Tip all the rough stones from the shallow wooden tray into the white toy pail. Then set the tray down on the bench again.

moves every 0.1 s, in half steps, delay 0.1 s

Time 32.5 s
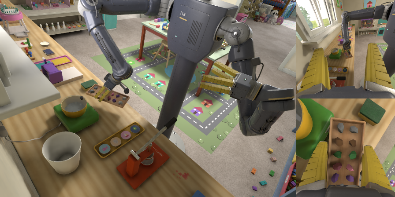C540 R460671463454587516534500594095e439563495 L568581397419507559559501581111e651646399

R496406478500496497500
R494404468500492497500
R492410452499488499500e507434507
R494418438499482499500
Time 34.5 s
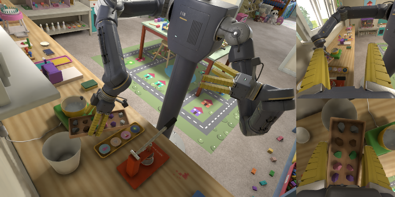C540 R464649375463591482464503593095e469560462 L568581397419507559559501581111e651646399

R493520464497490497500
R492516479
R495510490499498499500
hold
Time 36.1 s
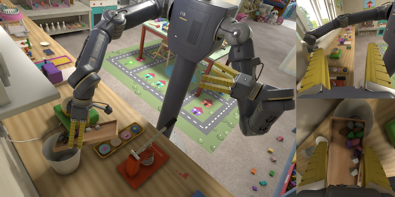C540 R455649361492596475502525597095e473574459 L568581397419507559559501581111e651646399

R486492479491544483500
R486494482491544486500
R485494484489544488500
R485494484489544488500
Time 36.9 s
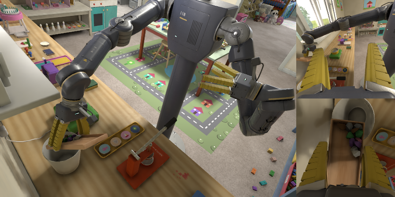C540 R449646354493594466567530568095e481578455 L568581397419507559559501581111e651646399

R484496491488544489500
R481494494488544489500
R486494495488546489500
R483496498487546491500
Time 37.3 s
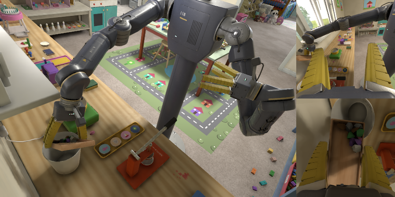C540 R445646353487591461590528535095e477578457 L568581397419507558559501581111e651646399

R483496498485544492500
R484496499487544494500
R486494501487546494500
R486496504486546495500
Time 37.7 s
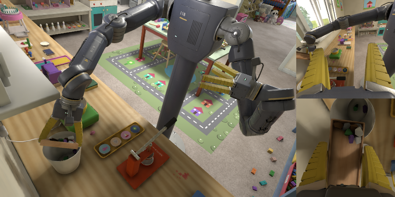C540 R442645353477588458597525500095e472576460 L568581397419507559559501581111e651646399

R487498505484546497500
R490498505484544499500
R490496505486546501500
R490496508485546502500
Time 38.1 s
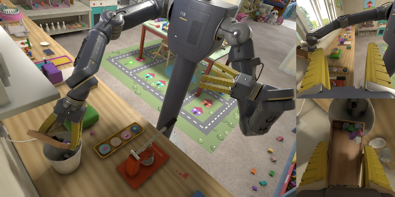C540 R440645354465584458592523469095e470574462 L568581397419507559559501581111e651646399

R493496507485546502500e507500495
R493498507485546505500
R493498507486546506500
R495496506485544508500
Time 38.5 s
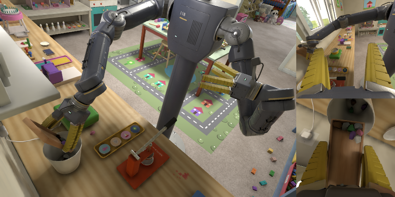C540 R438645355449578463576520438095e473574460 L568581397419507559559501581111e651646399

R493494507483544509500
R495496509482544511500
R495496509482544514500
R496496510480540517500
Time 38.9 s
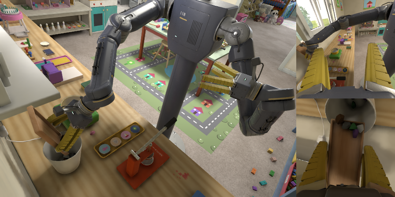C540 R437644357433569473550515415095e481576455 L568581397419507559559501581111e651646399

R498496511477536522500
R496496513476530527500
R502494513476522532500
R506492511478514537500
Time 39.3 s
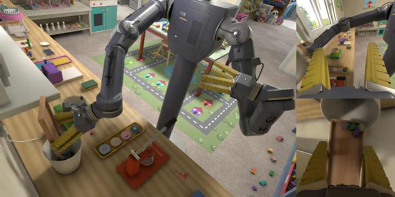C540 R436643359416550479528506404095e488580452 L568581397419507559559501581111e651646399

R510492509482510538500
R516492509486506539500
R519490509489504536500
R519488506494504530500
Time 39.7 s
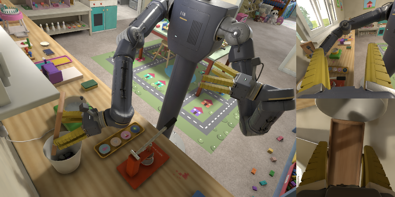C540 R439641361405522478522501403095e495586450 L568581397419507559559501581111e651646399

R514490502497504521500
R510492501498502514500
R504496501499502507500
hold
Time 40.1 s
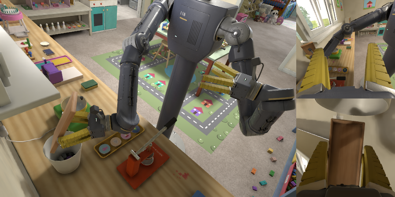C540 R441639362403511480520502402095e501590448 L568581397419507559559501581111e651646399

hold
hold
R498482496
R492460490500500497500
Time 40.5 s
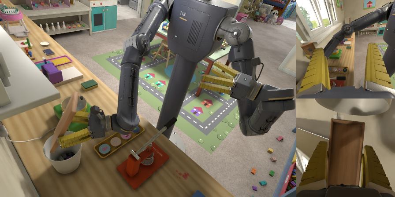C540 R441638361403510480520502402095e501589448 L568581397419507559559501581111e651646399

R489432485505502491500
R488412484509504484500
R489402485516504474500
R492404490521504465500
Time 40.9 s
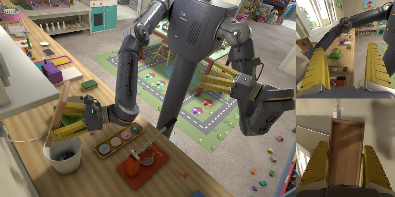C540 R439621358404523484518506402095e497573447 L568581397419507559559501581111e651646399

R498416496522504461500
R504426501524502462500
R507438507524498462500
R512446514525496463500
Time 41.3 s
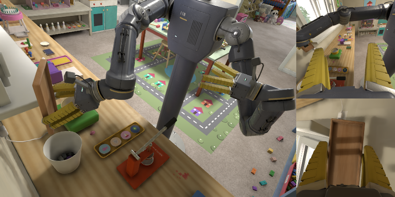C540 R440603359417555492522520404095e495558448 L568581397419507559559501581111e651646399

R517452520525494463500
R523460526525492463500
R526470531527488465500
R527478535525486466500
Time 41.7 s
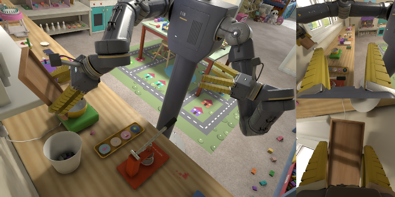C540 R444596364432574498534529410095e493548450 L568581397419507559559501581111e651646399

R532486539527484468500
R533494544527482468500
R535502548525480469500
R534510552527478470500
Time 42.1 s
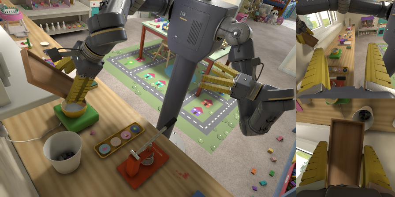C540 R452594373451587506553535423095e486540455 L568581397419507559559501581111e651646399

R535516553525474472500
R537524555526472475500
R534528558524470476500
R534534558524470476500
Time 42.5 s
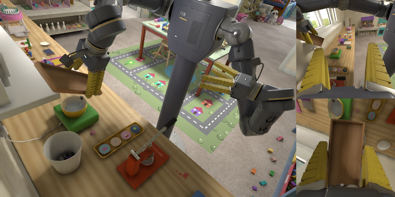C540 R459598384466593513574535443095e477535462 L568581397419507559559501581111e651646399

R533540559524468479500
R530544559523466480500
R529548561522464482500
R526550561523464483500
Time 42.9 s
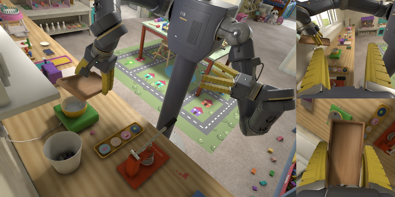C540 R466607397475595521590530470095e469535468 L568581397419507559559501581111e651646399

R524554563522464485500
R522556563521462486500
R517556564519460488500
R517556561518460489500
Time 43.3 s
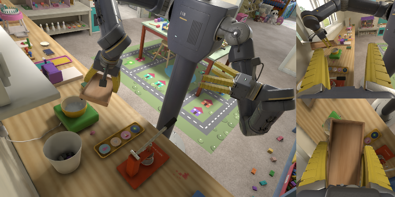C540 R471618410477593529597523502095e463538472 L568581397419507559559501581111e651646399

R514558562517460491500
R510558563517460491500
R506558562515460492500
R504558561514458494500
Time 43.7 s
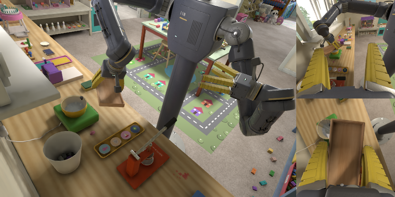C540 R473633425473590533592514538095e457542476 L568581397419507559559501581111e651646399

R503558562514458494500
R500558562514458494500
R499558561513458495500
R496558561511458497500
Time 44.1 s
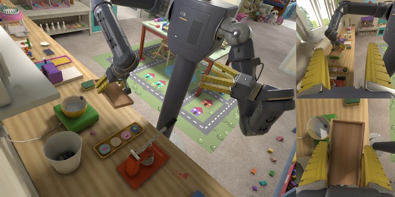C540 R473644437466589532578507563095e453546479 L568581397419507559559501581111e651646399

R493558561508456497500
R490558561508456497500
R483562566507456498500
R478570566504458498500e473534527
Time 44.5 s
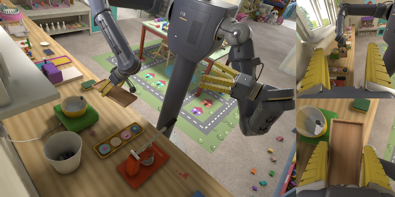C540 R471657451458587525552501585095e449550482 L568581397419507559559501581111e651646399

R466584564501466499500e469550531
R458596559500474500500e469562531
R458596543500486500500
R466586526
